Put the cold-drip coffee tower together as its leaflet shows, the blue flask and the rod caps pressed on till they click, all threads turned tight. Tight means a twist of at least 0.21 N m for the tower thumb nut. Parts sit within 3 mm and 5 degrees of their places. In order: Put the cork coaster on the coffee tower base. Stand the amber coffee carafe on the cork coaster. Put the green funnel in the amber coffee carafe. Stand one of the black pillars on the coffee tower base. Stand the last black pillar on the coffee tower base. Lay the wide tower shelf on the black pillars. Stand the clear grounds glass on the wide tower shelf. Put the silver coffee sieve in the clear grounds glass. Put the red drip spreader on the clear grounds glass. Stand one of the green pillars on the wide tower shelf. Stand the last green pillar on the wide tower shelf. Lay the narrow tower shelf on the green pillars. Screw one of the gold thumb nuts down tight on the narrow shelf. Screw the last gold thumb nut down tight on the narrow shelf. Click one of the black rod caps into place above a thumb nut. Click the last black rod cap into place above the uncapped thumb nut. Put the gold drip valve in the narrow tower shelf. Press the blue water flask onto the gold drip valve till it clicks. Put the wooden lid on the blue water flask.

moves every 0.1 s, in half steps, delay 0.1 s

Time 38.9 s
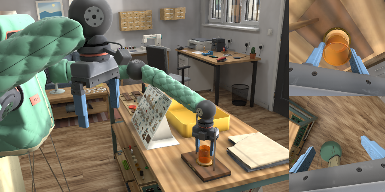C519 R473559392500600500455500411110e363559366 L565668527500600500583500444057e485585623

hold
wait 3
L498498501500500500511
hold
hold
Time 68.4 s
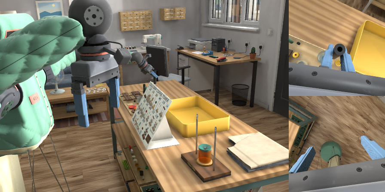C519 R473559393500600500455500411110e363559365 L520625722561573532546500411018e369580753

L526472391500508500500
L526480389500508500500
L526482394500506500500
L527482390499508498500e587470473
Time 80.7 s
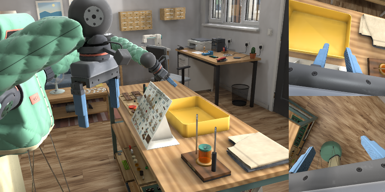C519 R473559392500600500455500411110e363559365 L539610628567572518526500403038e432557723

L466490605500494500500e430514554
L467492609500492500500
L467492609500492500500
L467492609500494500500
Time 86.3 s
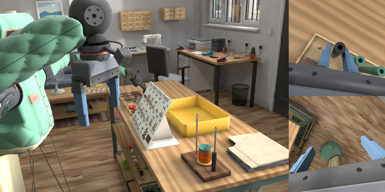C519 R473559393500600500455500411110e363559365 L497672809558572537554500416027e352587755

hold
L499494498501502502473
hold
L499496498500500500500
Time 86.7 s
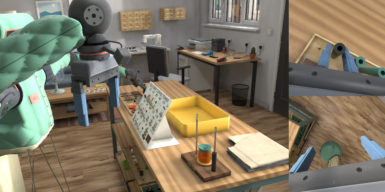C519 R473559393500600500455500411110e363559365 L497672809558573537553501415019e352587755

hold
hold
L499486498
L499472498
L497464497
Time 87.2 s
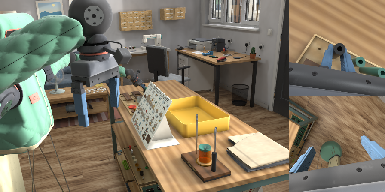C519 R473559393500600500455500411110e363559365 L497671809558573537553500415018e351587755

L496468498
L497478500
L499488498
hold
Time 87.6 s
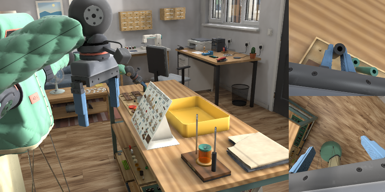C519 R473559393500600500455500411110e363559365 L497666809558573537553500415018e350587755

hold
L497492497
L497468497
L499442493
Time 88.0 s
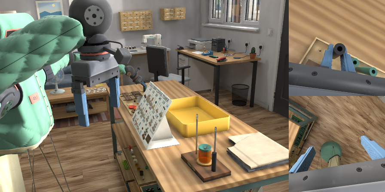C519 R473559393500600500455500411110e363559365 L497665809558573537553500415018e349587755

L503416476
L508406459
L514420433
L520442409
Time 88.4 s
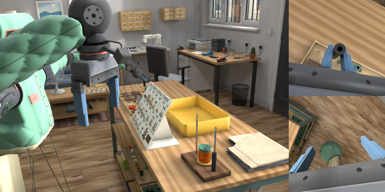C519 R473559393500600500455500411110e363559365 L499648803558572537553500415018e345587755

L525458397e513500500
L526464394e518500500
L526466394500502500500e524496501
L523466394
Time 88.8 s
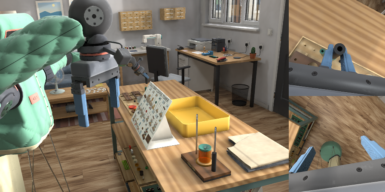C519 R473559393500600500455500411110e363559365 L504640781558572537553500415018e347587755

L521468395
L523468394500502500500
L524468396
L523468397
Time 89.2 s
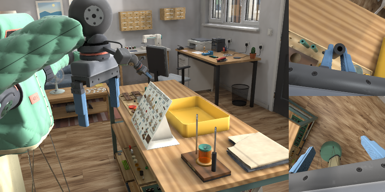C519 R473559393500600500455500411110e363559365 L510633758559572536552501415018e353584755

L524468396497502500500
L524468396
L523466394500502500500
L523468397
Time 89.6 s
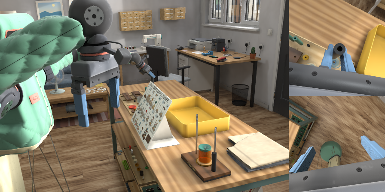C519 R473559393500600500455500411110e363559365 L515627735559573535551500414018e363581754

Re507496502 L523468397500502500500e572474489
L523468394
L526464391500502500500
L524468393500502500500
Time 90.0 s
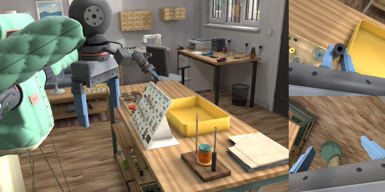C519 R473559393500600500455500411110e363559365 L521620713560572535550500414018e378576752

L524468396500502500500
L521470395500502500500
L523476397500502500500e591468468
L524480396e592466464
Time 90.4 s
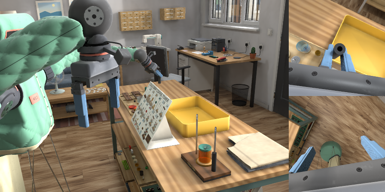C519 R473559393500600500455500411110e363559365 L526615690560572534549500413018e394571747

L525486390500502500500e597468457
L523492394500502500500e593470452
L524490393
L524490393
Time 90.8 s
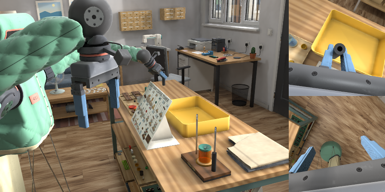C519 R473559392500600500455500411110e363560365 L532612666560572534548501413018e413564737

L523492397500502500500
L523494394
L523494397499502498500e588478431
L524492396
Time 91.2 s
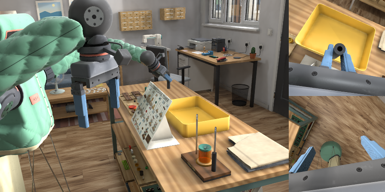C519 R473559392500600500455500411110e363560365 L538611643560572533548501412018e431559725

L523490391500502500500
L523492391498502501500
L526492394
L523492397500502500500e576488410
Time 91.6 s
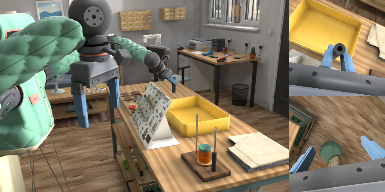C519 R473559392500600500455500411110e363560365 L543610619561573532547500412018e448556708

L521492395e573486404
L524490396499502498500e569492402
L523492394499502498500
L523492394
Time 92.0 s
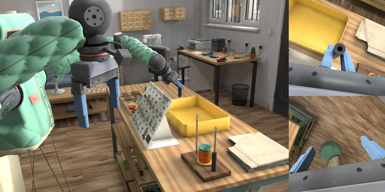C519 R473559392500600500455500411110e363559365 L549609596561573532546500411018e462553689

L524492396500502500500
L523492394
L523492394499502498500
L524492396
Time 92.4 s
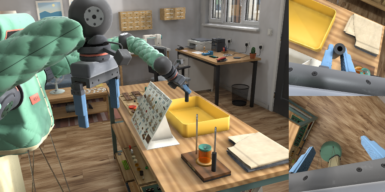C519 R473559392500600500455500411110e363559365 L555608572561573531545501411018e472552668

L522492402
L517494415
L512502437
L508508459
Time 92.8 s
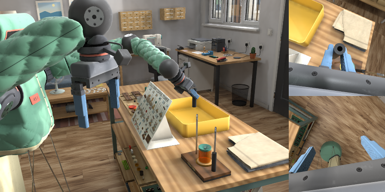C519 R473560392500600500455500411110e363559365 L560607552561573531545500411018e478553651

L503512476
L501510489
L499506496
hold
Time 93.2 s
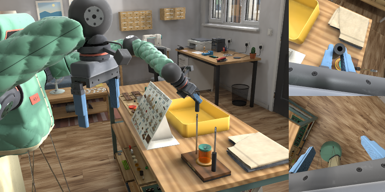C519 R473559392500600500455500411110e363559365 L561610547562573531545500411018e479554647

hold
hold
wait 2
L498496504
L495496507
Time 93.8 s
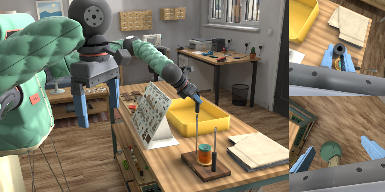C519 R473559392500600500455500411110e363559365 L561610546562573531545500410018e479554647

hold
hold
hold
L500504503
L500512503
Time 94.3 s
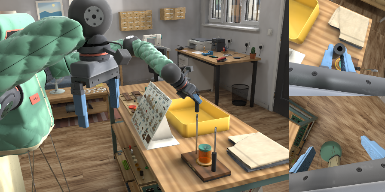C519 R473559392500600500455500411110e363559365 L561610547562573531545500410018e479554647

L497514503
L497508503
L497508503
L497510503
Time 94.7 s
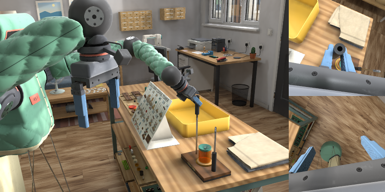C519 R473559392500600500455500411110e363559365 L561614547562573531545500411018e479556647

L497518503
L498524501
L498524501
L497518503
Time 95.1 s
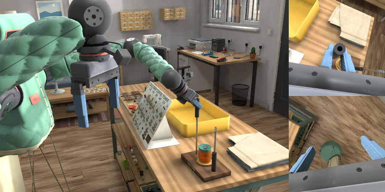C519 R473559392500600500455500411110e363559365 L561618547562573531545500411018e480559647

L497514503
L497510503
L497504503
hold
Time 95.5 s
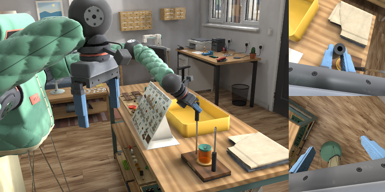C519 R473559392500600500455500411110e363559365 L561622547562573530545500410018e480560647

hold
L500518503
L500542503
L497558503
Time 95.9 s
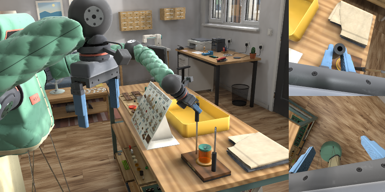C519 R473559392500600500455500411110e363559365 L561625547562573530545500411018e480562646

L497564503
L497568503
L497566503
L497566503
